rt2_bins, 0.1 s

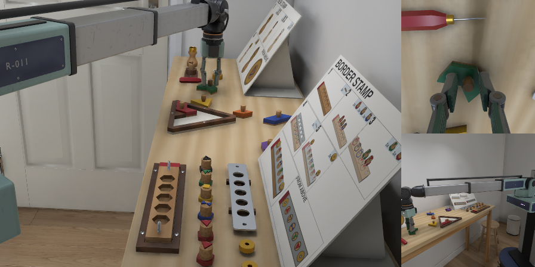R 1020 233 35, 0 0 -100, 73 -69 0, 28. Base. Camera -107 -670 502, 70 58 -42, 65 -75 5

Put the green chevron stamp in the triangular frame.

0 128 128 128 128 128 128 254 128 128 128
